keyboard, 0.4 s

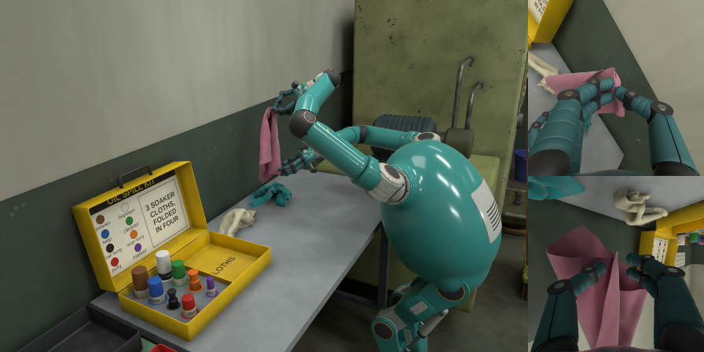R 37 600 1589, -91 38 -16, 17 0 -98, 28, tips 0 -23 145, 12 22 147, -12 22 146. L 28 345 1599, -88 44 19, -16 -64 75, 0, tips 0 6 141, 12 -10 145, -12 -10 145. Base. Camera 1643, -2 37 93, 100 6 0

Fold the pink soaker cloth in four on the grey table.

R> a4 s1
